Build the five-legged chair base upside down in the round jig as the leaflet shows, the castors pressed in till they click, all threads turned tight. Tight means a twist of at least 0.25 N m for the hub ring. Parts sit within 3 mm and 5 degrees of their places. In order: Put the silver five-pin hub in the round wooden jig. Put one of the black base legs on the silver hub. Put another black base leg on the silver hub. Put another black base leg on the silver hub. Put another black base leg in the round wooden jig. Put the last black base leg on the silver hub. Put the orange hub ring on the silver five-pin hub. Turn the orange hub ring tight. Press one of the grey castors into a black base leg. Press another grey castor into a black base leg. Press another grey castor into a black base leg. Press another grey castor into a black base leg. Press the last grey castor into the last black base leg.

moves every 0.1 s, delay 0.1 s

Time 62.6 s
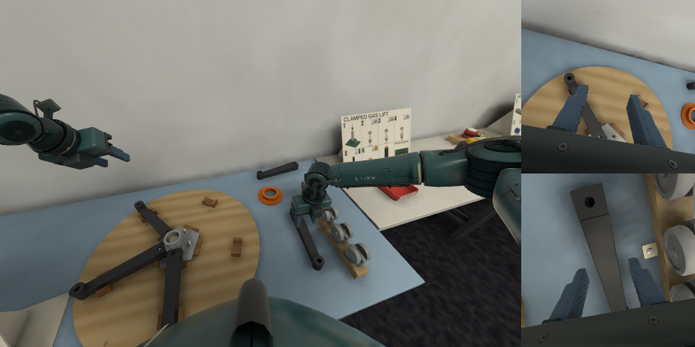C539 R538633338500600500598500522050e596543304 L400571347498579561596485523049e367539249

hold
R500508498
R499516496
R499520497
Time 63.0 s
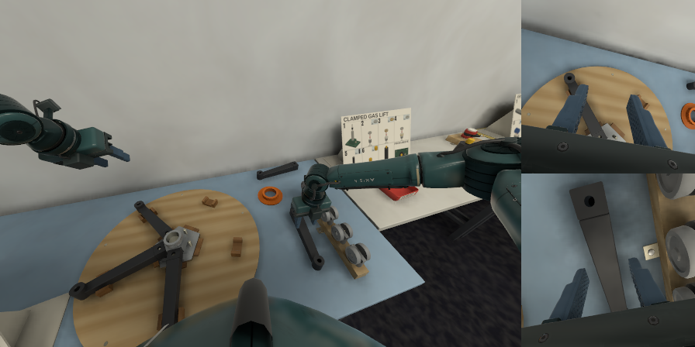C539 R538637338500600500598500522050e595545305 L400571348498579561596485523049e367539249

R499519499
R500517500
R500514500
R500508500
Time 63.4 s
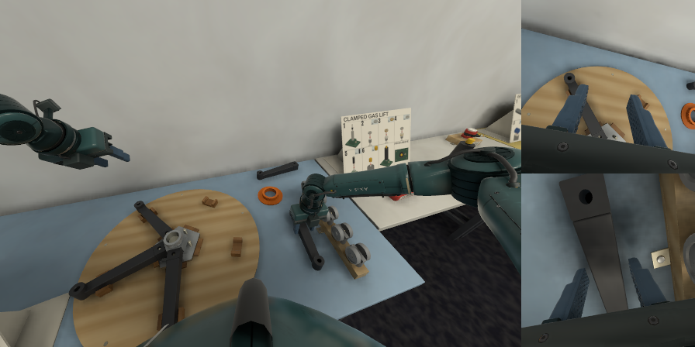C539 R538644337500600500598500522050e593549305 L400571347498579561596485523049e367539249

hold
R500500500
R500500500500500500460
R501500500500500500460
R500500500500500500460
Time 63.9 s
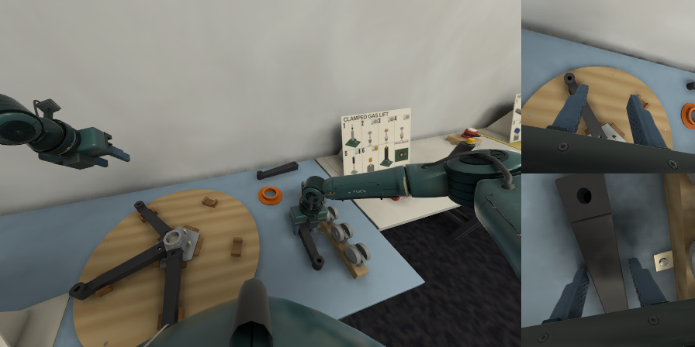C539 R538645337500600500598500522047e593549305 L400571348498579561596485523049e367539249

R500500500500500500462
hold
hold
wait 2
R502488497
